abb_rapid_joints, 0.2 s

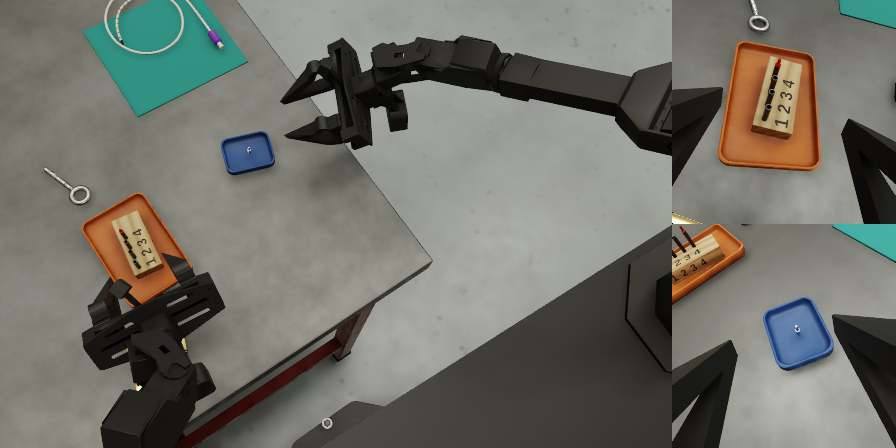R joints 27 36 79 66 35 94, 569 -89 105, 33 76 -56, 92 -39 0, 53. L joints 49 13 115 101 -36 110, 460 185 112, 81 -5 -59, -4 -100 3, 66. Camera 180 134 845, 28 -24 -93, -51 -86 7
T_ROB_R: MoveAbsJ [27.1,36.2,78.9,65.8,35.5,93.8], vmax, fine, tool0;
T_ROB_R: g_MoveTo 53.2;
T_ROB_L: MoveAbsJ [49.5,13.3,115.1,100.5,-36.4,110.2], vmax, fine, tool0;
T_ROB_L: g_MoveTo 66.0;

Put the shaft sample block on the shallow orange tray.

Stop;
